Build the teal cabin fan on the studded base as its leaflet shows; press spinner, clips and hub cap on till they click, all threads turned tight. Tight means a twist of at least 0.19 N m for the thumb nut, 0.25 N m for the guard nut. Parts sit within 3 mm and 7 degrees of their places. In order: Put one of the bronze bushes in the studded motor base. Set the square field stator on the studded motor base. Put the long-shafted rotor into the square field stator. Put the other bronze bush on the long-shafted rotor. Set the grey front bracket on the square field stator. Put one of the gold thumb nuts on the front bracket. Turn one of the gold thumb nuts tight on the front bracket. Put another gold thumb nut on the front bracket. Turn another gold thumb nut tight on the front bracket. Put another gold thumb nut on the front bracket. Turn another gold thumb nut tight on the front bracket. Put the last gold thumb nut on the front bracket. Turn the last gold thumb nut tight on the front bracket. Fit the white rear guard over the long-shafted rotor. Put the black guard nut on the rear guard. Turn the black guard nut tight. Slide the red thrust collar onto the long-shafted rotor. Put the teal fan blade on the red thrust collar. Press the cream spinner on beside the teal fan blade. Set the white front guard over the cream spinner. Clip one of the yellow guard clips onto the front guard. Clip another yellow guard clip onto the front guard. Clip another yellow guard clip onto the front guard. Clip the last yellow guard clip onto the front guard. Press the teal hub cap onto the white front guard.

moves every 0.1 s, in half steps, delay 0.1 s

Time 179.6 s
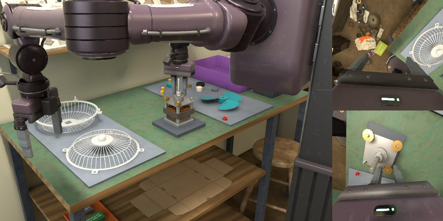C524 R510619555501600500406501535031e568509581 L424601429500600500528500596110e475521377

R502498499499406502500
R502498501500442500500
hold
hold
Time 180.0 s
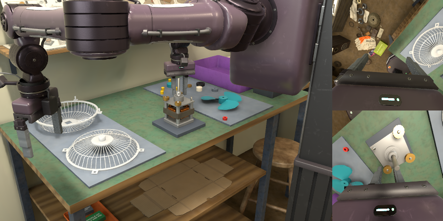C524 R511619556501600500404500473031e567505579 L424601429500600500528500596110e475521377

R504500501500500500469
hold
hold
R502498499
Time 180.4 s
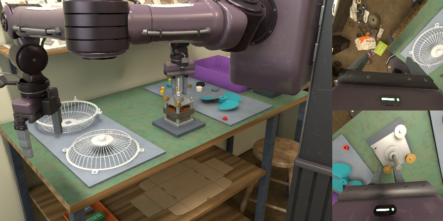C524 R511619556501600500404501472026e567505579 L424601429500600500528500596110e475521377

hold
hold
R502498499500508500500
R502498499500546500500
R502498499500588500500
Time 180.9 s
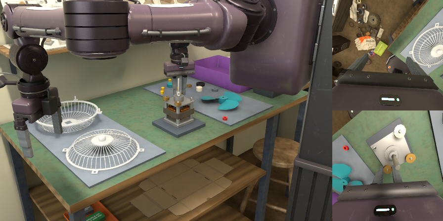C524 R511619556501600500403501474024e567505579 L424601429500600500528500596110e475521377

R502498499500606500500
R502498499500608500500
R502498499500608500500
R502498499500608500500
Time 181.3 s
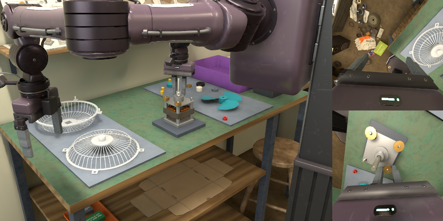C524 R511619556500600500411500546024e569511581 L424601429500600500528500596110e475521377

R502498499500608500500e506522508
R502498499500608500500
R502500499500608500500
R502500501500608500500e505520506
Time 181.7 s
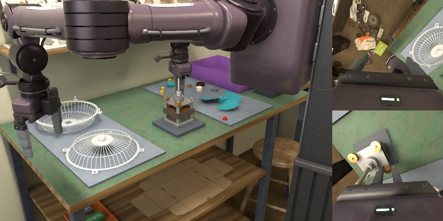C524 R511619556500600500475500597024e571516583 L424601429500600500528500596110e475521377

R502500501500608500500
R502500501500608500500
R502500501500608500500
R502500501500608500500e501516502
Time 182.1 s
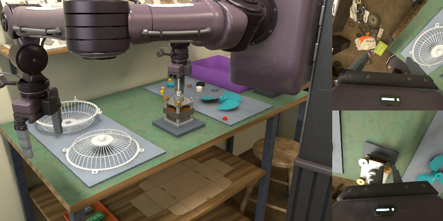C524 R511619556500600500555500584024e573521585 L424601429500600500528500596110e475521377

R502500501500606500500e496500499
R502500501500606500500e491496495
R502500501500608500500
R502500501500608500500e496500499
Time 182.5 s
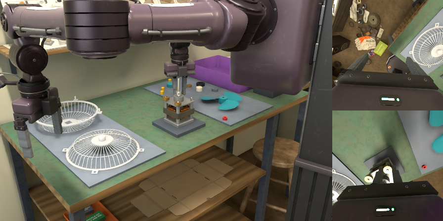C524 R511619556500600500599500516024e573522585 L424601429500600500528500596110e475521377

R502500501500608500500e491496495
R502500501500608500500e496502499
R502500501500608500500e494498498
R504500501500608500500
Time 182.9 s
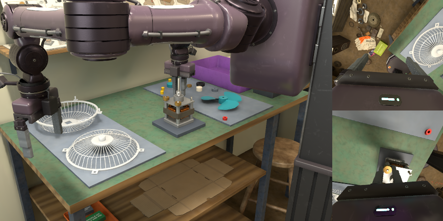C524 R510619556500600500578501438024e573523585 L424601429500600500528500596110e475521377

R504500501500608500500e496500499
R504500501500608500500e491494495
R504500501500606500500
R502500501498606499500
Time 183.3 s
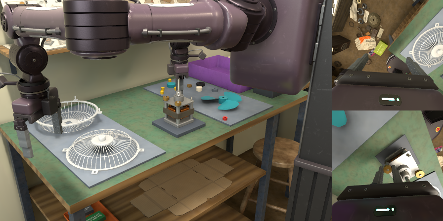C524 R510619556500600501506501400024e573522585 L424601429500600500528500596110e475521377

R502500499498608499500e497518497
R502500499500600500500
R502500499500562500500
R502500499500522500500
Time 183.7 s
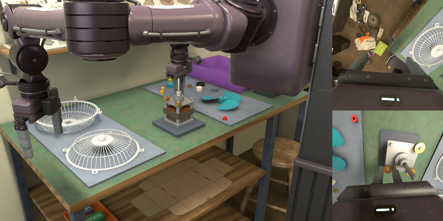C524 R511619556500600500433501426024e573526585 L424601429500600500528500596110e475522377

hold
hold
R502500499500498500510
R502500499500498500507
hold
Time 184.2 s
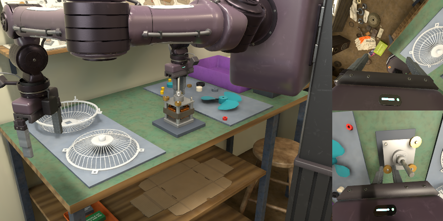C524 R511619556500600500426501433024e574526585 L424601429500600500528500596110e475521377

hold
R504500501500492500500
R503498503500456500500
R504498501500416500500e494486498
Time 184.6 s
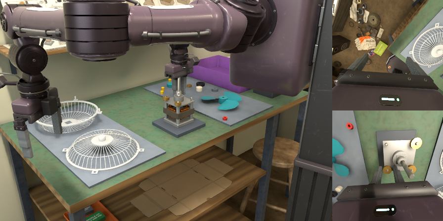C524 R511619555501600500431501427031e573526585 L424601429500600500528500596110e475521377

R502498501499400502500
R502500499499398502500e493480496
R504500501500396500500
R504500501500396500500
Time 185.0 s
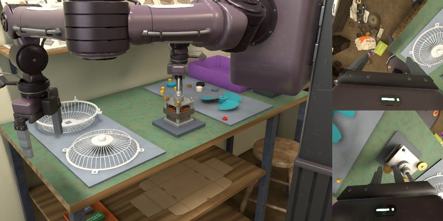C524 R510619556500600500500500400031e573523585 L424601429500600500528500596110e475521377

R502500501500396500500e491482495
R502500501502396501500
R504500501501396502500
R502498499499396502500e492478493
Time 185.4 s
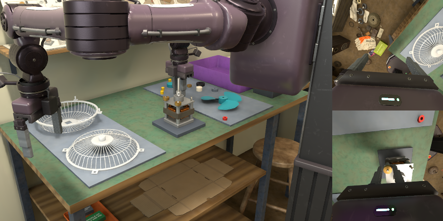C524 R510619556500600501572500431031e571519584 L424601429500600500528500596110e475521377

R504498499500398500500
R502498501500398500500
R502500501500396500500e488480490
R502498501499396502500
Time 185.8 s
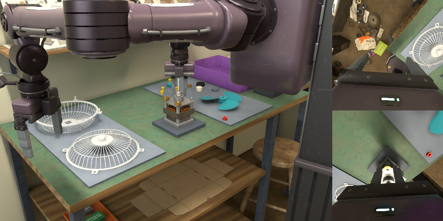C524 R510619556500600500600500504031e570514583 L424601429500600500528500596110e475521377

R504498501499398502500
R504498501500404500500e495494496
R502498501500440500500
hold
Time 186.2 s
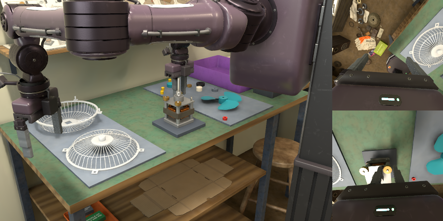C524 R511619556500600500572500569031e569511581 L424601429500600500528500596110e475521377

hold
R504500499500500500469
hold
hold
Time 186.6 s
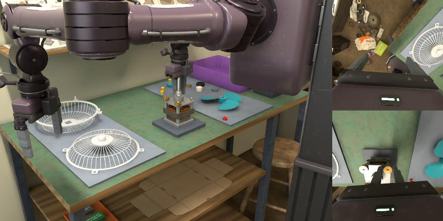C524 R511619556500600500569500572031e569511581 L424601429500600500528500596110e475521377

R502498501
R502498501499508502500
R502498501499546502500
R502498501500584500500
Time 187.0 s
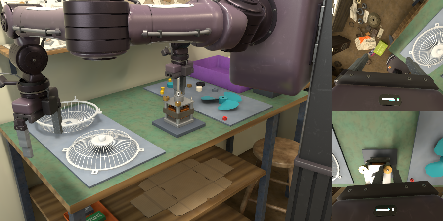C524 R511619556500600500575500567024e569511581 L424601429500600500528500596110e475521377

R502498501500600500500
R502498501500604500500
R502498501500604500500e501522504
R502498501500604500500
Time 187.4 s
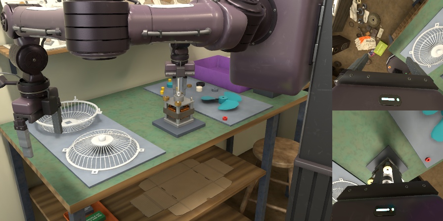C524 R511619556500600500600500496024e571516583 L424601429500600500528500596110e475521377

R502498501500604500500
R502498501500604500500e499516502
R502500501500604500500
R504500501500598500500
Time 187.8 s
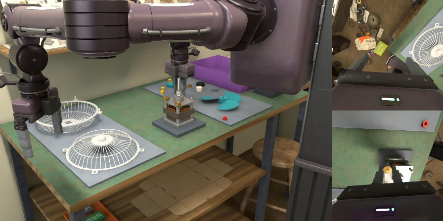C524 R510619556500600501567501426024e572520584 L424601429500600500528500596110e475521377

R504500501500560500500
R502500501501522498500
hold
hold
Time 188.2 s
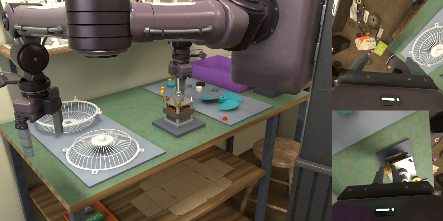C524 R511619556497600500537501407022e575523585 L424601429500600500528500596110e475521377

R500500500500506492510
R500500500500506492509
hold
hold
hold
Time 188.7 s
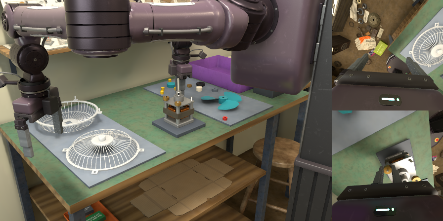C524 R511619556497600500537501407025e575523586 L424601429500600500528500596110e475521378

hold
R498498501501502496500
R502488499e489486495
R506472502501500498508e497474497
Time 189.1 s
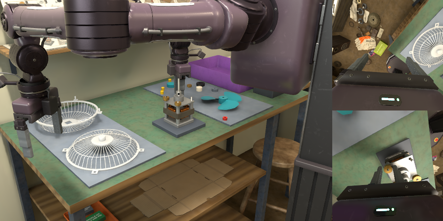C524 R510619556499600500536501407031e573523585 L424601429500600500528500596110e475521377

R509446511e504452495
R514432525e516442496
R521442556501500496500e529448500
R531464586502500494500e533462501
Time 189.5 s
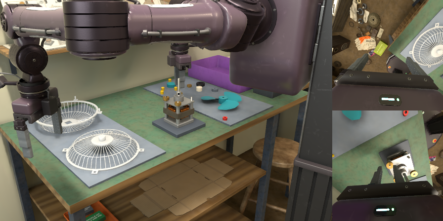C524 R511608558500600501536501407031e576514585 L424601429500600500528500596110e475521377

R538490599502490492500e530478503
R539510601502476492500e524496505
R538524599504454493500e517510507
R538534597506432493500
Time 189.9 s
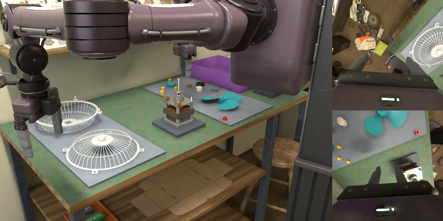C524 R519605579505600502544500410039e584508586 L424601429500600500528500596110e475521377

R537542596508424494500
R533542595509422496500e512526508
R530542596509420496500e524538511
R526544597509420496500e528552512
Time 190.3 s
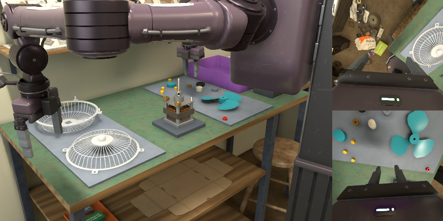C524 R526614601506599510585500447039e588512587 L424601429500600500528500596110e475521377

R519542599511422499500e530558511
R514538602510422501500e523546507
R508534602510422503500e512534503
R500530600510422503500
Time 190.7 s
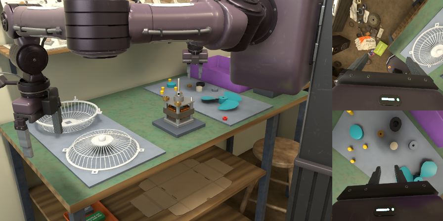C524 R530623623499598519600500504039e595523590 L424601429500600500528500596110e475521377

R494526592509428505500
R488522578509438505500e477530500
R489520551505456504500
R492516527501476502500
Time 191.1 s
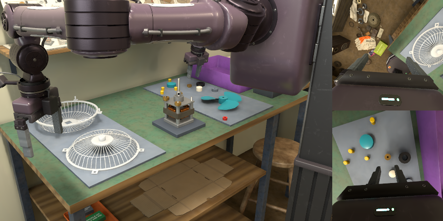C524 R529630644486597521583500555039e593528590 L424601429500600500528500596110e475521377

R495508509501490502500
hold
hold
hold
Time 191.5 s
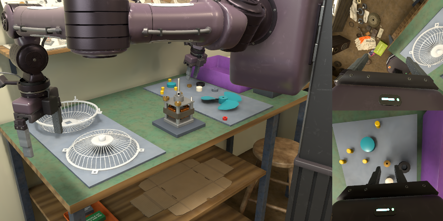C524 R528633647483597519576500564039e591530589 L424601429500600500528500596110e475521377

hold
hold
R498512501
R495526503
